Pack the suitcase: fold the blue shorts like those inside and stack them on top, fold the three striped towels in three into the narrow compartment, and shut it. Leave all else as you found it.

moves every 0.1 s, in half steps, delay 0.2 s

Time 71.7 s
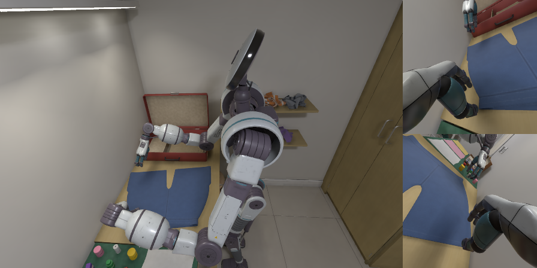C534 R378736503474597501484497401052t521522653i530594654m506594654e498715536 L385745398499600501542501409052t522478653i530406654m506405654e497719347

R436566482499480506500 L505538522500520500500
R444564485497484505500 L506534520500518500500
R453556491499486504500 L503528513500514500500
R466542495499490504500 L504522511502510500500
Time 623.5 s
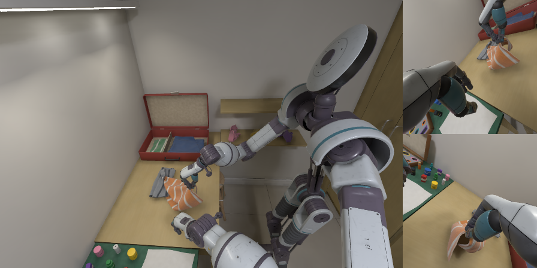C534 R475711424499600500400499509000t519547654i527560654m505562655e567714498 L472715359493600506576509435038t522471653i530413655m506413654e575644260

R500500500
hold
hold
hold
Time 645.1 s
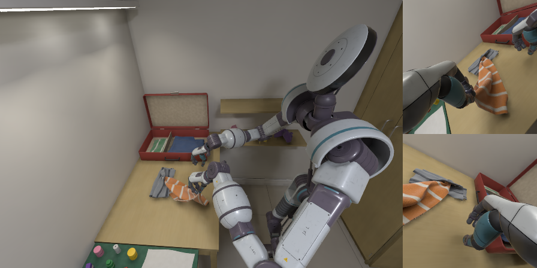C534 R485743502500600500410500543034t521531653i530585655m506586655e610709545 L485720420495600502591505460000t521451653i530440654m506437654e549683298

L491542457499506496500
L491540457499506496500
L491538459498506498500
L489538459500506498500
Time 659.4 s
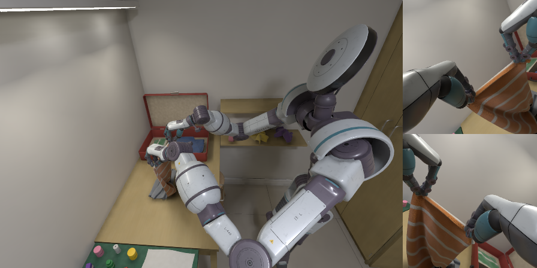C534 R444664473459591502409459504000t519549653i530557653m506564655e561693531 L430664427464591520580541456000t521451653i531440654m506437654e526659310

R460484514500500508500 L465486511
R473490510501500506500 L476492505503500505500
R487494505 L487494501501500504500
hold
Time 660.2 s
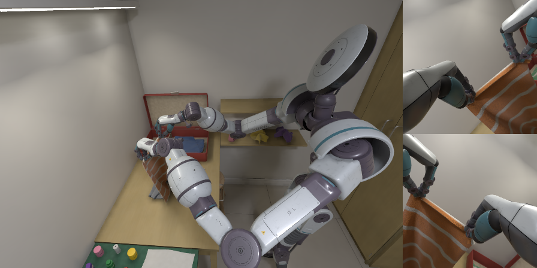C534 R433659477453588502412453503000t519549653i530557653m506564655e558690531 L420659430459588523577547458000t521451653i531440654m506437654e523659315

hold
L500502498
hold
hold
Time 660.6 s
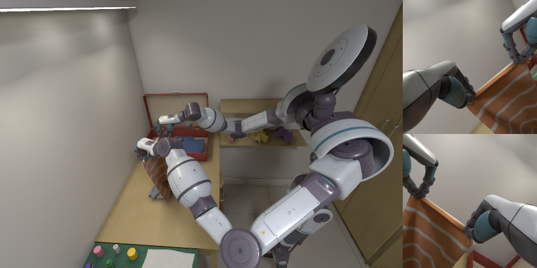C534 R433659477453588502412452504000t519549653i530557653m506564655e558690531 L420659430458588523577547458000t521451653i531440654m506437654e523659315

hold
hold
hold
hold
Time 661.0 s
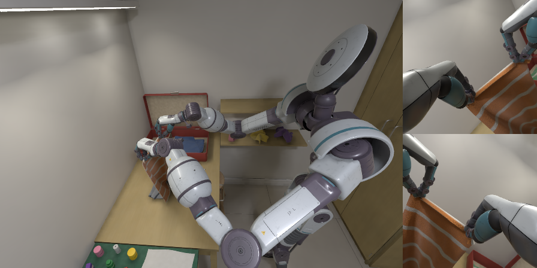C534 R433659477453588502412453504000t519549653i530557653m506564655e558690531 L420659430458588523577547458000t521451653i531440654m506437654e523659315

hold
hold
hold
hold
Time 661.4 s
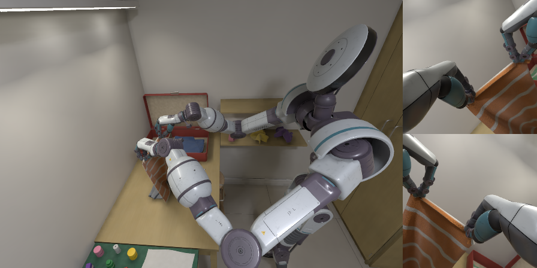C534 R433659477453588502412453504000t519549653i530557653m506564655e558690531 L420659430458588523577547458000t521451653i531440654m506437654e523659315

R495494503 L496494499
R491486504500500502500 L492488500502500502500
R485478505 L485480503
R480478506501500504500 L479478501502500502500e490486508
R474474506501500506500 L475472503501500504500e488484508
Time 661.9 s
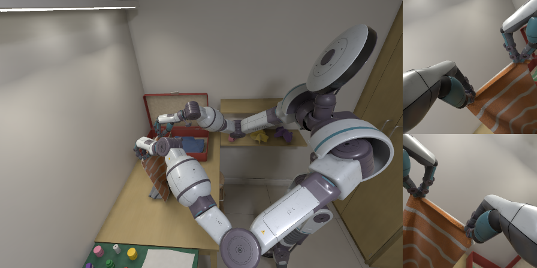C534 R431656478452588502412452504000t519549653i530557653m506564655e556689531 L418656431458588523577548458000t521451653i531440654m506437654e522658316

R470474508501500506500 L470476504503498505500e489488512
R467478509501502506500 L466480505503498507500
R463482508501502506500 L464482504503500507500
R461492510501500506500 L462494504503500505500
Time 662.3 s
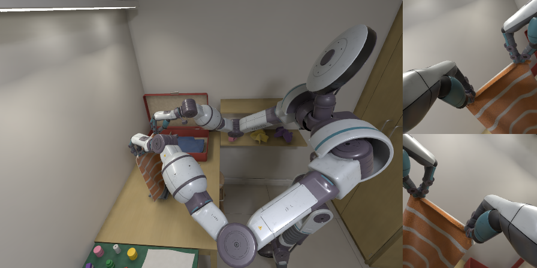C534 R425650479448585502415448503000t519549653i530557653m506564655e553686529 L411650432454585525575552459000t521451653i531440654m506437654e519655319

R459496511501500506500 L458496505503500505500
R459500509 L457498507501500504500
R459500509499500506500 L459498507501500504500
R459498509501500506500 L460500505503500507500
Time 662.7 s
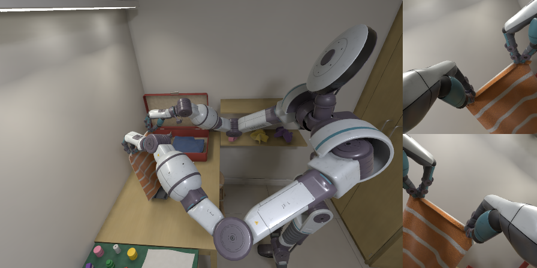C534 R416649481445584502416445503000t519549653i530557653m506564655e549684527 L402649434452584527573555460000t521451653i531440654m506437654e517654324

R459500509501502506500 L460502505
R459502507501502506500 L458504503503498505500
R459508507501500506500 L458508503503498505500
R459512507 L460514503501500504500e491496521
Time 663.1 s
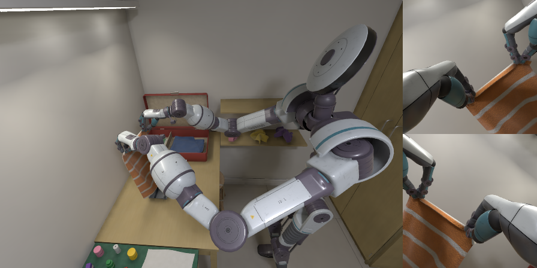C534 R407649483442582503419442503000t519549653i530557653m506564655e546682524 L393649435449582528572558461000t521451653i531440654m506437654e515653329

R459514507499500504500 L460512503501500506500e492494519
R464512504501500506500 L465512502
R470516504 L471516502502498502500
R478512505499502504500 L478512499503498503500
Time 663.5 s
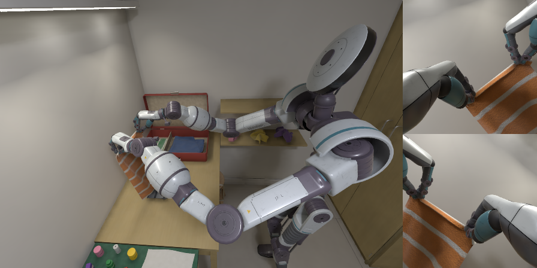C534 R398651484440580502420440503000t519549653i530557653m506564655e544681522 L385651436447580529570560461000t521451653i531440654m506437654e513652334

R485508503 L484508498
L494504499500500502500
R498502502
L500500498
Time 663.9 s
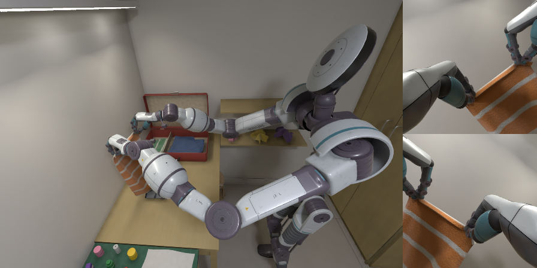C534 R395653484439579502421439504000t519549653i530557653m506564655e543681520 L381653437446579530569562463000t521451653i531440654m506437654e512653336

R502502502502500500500
hold
hold
hold
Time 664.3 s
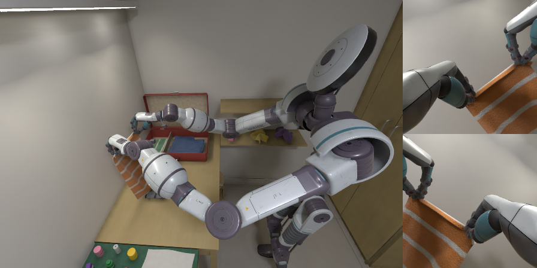C534 R395653484438579503421438503000t519549653i530557653m506564655e543681520 L381653437446579529569562462000t521451653i531440654m506437654e512653336

R500500500
hold
hold
hold
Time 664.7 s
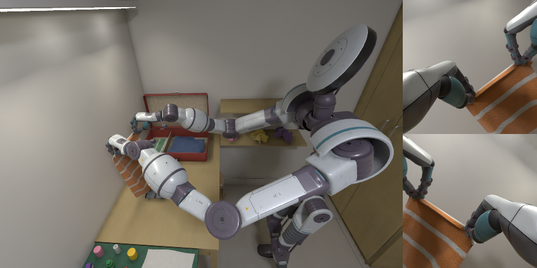C534 R395653484438579503421438503000t519549653i530557653m506564655e543681520 L381653437446579529569562462000t521451653i531440654m506437654e512653336

hold
hold
hold
hold
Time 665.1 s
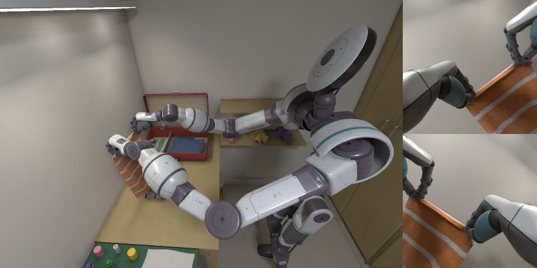C534 R395653484438579503421438503000t519549653i530557653m506564655e543681520 L381653437446579529569562462000t521451653i531440654m506437654e512653336

hold
hold
hold
hold
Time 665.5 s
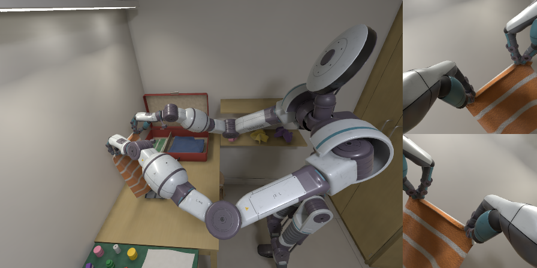C534 R395653484438579503421438503000t519549653i530557653m506564655e543681520 L381653437446579529569562462000t521451653i531440654m506437654e512653336

hold
hold
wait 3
R504512501 L504510499
R508522500498502498500e509508504 L509522498498498498500
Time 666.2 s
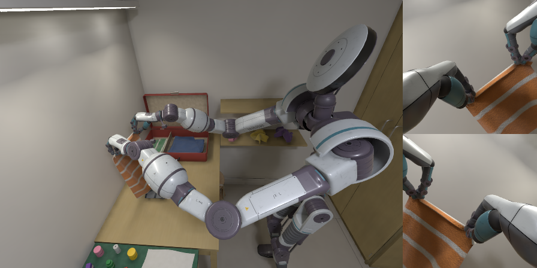C534 R395653484438579503421438503000t519549653i530557653m506564655e543681520 L381653437446579529569562462000t521451653i531440654m506437654e512653336

R516534500499504494500 L517536496497496495500
R523536499500506492500 L525538497495494493500
R533538497500504492500 L540538497496494491500
R544532497500500492500 L551530493495494493500
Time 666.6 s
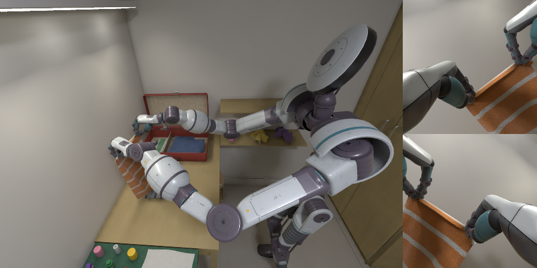C534 R397658484441580503420440505000t519549653i530557653m506564655e545682521 L384658436447580528571560463000t521451653i531440654m506437654e513656336

R550522497500496492500 L557522492495494493500
R554518498500496492500 L559516493495496493500e517516469
R555516500500496492500 L559516493497496493500e517514469
R554518498500496492500 L559518493497496493500e517516471
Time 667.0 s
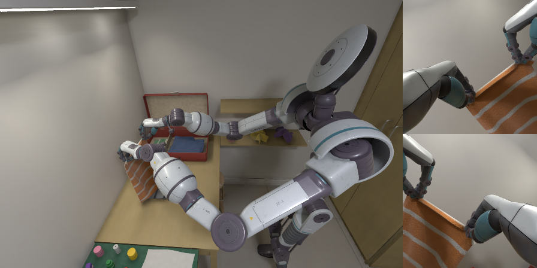C534 R409665483446584503416445504000t519549653i530557653m506564655e552688524 L397665435451584523576554464000t521451653i531440654m506437654e518663330

R552520497500498492500 L559520493496496491500
R550524497500498490500 L557522492494496490500
R549524499501496488500 L555524492496496491500
R549526499501496488500e527504525 L555528494496496491500
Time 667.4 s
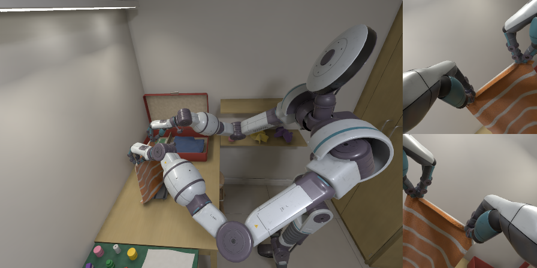C534 R420669482450587501413450502000t519549653i530557653m506564655e558692529 L410669434455587520580549466000t521451653i531440654m506437654e521666325

R550530497501498488500e528506523 L553530493494498488500
R548530498500498490500e526508520 L553528493494498488500
R546534498499498487500 L553534493494496488500
R544534497499498487500 L551536493494496490500
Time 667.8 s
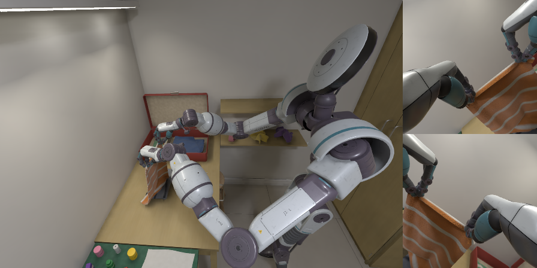C534 R431675481457590500410457500000t519549653i530557653m506564655e564694534 L422675433460590517584543466000t521451653i531440654m506437654e525669321

R539528499500498490500 L544528494496498491500
R535528500500498492500 L540528495496498491500e509504488
R527522500499498494500 L530522494497498493500
R518516500501498494500 L519516496497498495500
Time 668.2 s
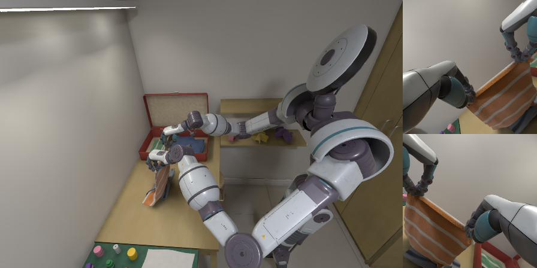C534 R439681480463593499407463498000t519549653i530557653m506564655e568696536 L431681432465593514586538467000t521451653i531440654m506437654e527672319

L509510498
hold
L500502498
hold
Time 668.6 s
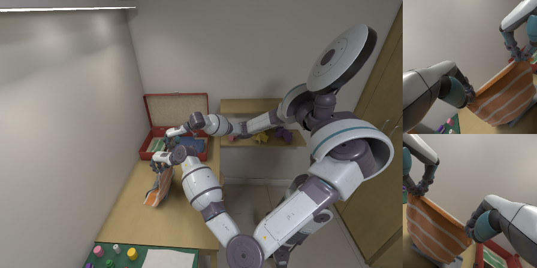C534 R443684480465594499406465497000t519549653i530557653m506564655e571697537 L434684432467594512588535467000t521451653i531440654m506437654e528673318

hold
hold
hold
hold
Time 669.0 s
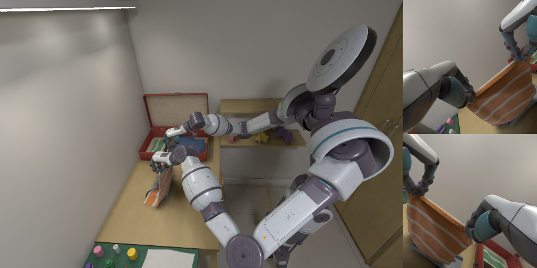C534 R443684480465594499406465497000t519549653i530557653m506564655e571697537 L435684432467594512588535467000t521451653i531440654m506437654e528673318

hold
hold
hold
hold
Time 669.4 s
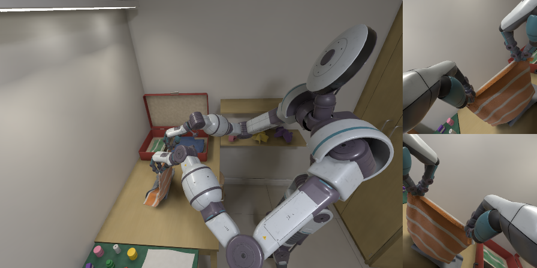C534 R443684480465594499406465497000t519549653i530557653m506564655e571697537 L434684431467594512588535467000t521451653i531440654m506437654e528673318

hold
hold
hold
hold
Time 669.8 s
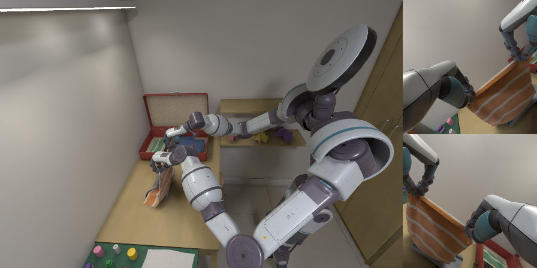C534 R443684480465594499406465497000t519549653i530557653m506564655e571697537 L434684431467594512588535467000t521451653i531440654m506437654e528673318

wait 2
R507508504500500498500 L509508498498500498500
R518516504 L519516498
R526524502501500496500 L529524498499500496500
R533530501500500492500 L535530498497498493500
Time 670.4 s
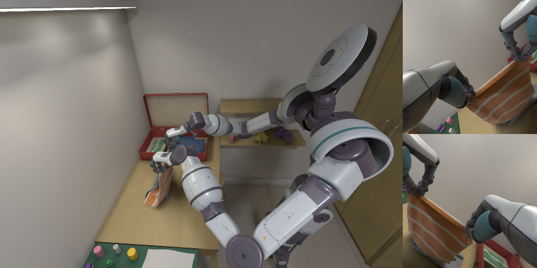C534 R444685480466594499406466497000t519549653i530557653m506564655e571697537 L436685431468594512588534467000t521451653i531440654m506437654e528673317

R538534502500500492500 L538534496495498493500
R541540501502500492500 L541538499496500491500
R541542501502500492500 L542542497496500491500e512512490
R540540503500500490500 L542542497495498493500e512510490
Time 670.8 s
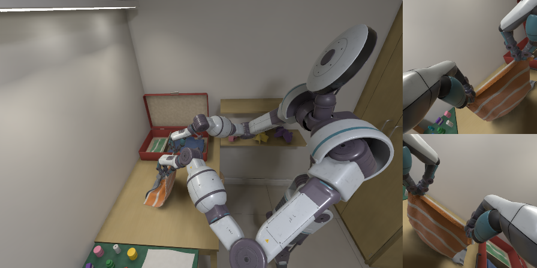C534 R453693480471596499404471496000t519549653i530557653m506564655e579700540 L445693431473596510590529467000t521451653i531440654m506437654e532677316

R538542502500500490500 L542542497496498491500
R539542500500500490500 L542542497498498491500
R539544500500500492500 L540544497496500491500
R538544502502500492500 L540544497496500491500
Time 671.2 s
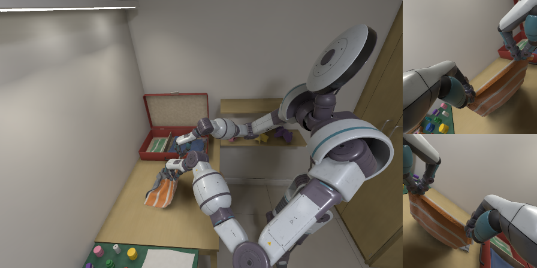C534 R461702480477597499403477496000t519549653i530557653m506564655e585702542 L454701431478597508592523467000t521451653i531440654m506437654e535680314

R538544502502500492500 L539542499495500493500
R539544500500500492500 L539544499495498493500
R537546500500500492500 L540546497497498493500
R534546502502500492500 L538546496497500493500e516514491
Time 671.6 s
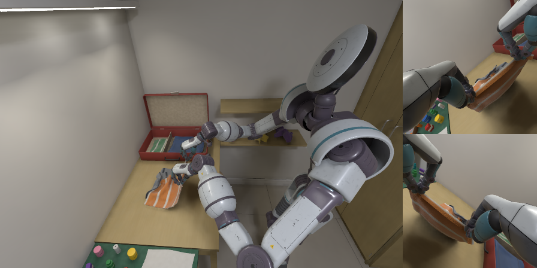C534 R470711479482598499402482496000t519549653i530557653m506564655e593705543 L462711431484598506593518467000t521451653i531440654m506437654e539684314

R534546502502500492500 L535548498497500493500e514512493
R534546502501500494500 L535548498497500493500
R534548502499500494500 L535548498495500493500
R534548502499500494500e533502509 L536548496495500493500
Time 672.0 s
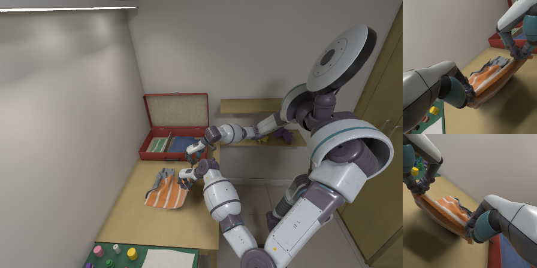C534 R478721479487599499401487495000t519549653i530557653m506564655e600707545 L471721431488599505593513467000t521451653i531440654m506437654e542688312

R534548502501502494500 L535548498497500493500
R534548502502502492500 L535548498497500495500
R536548502502500492500 L538550496497500495500
R536546502501500494500 L538546496497500493500
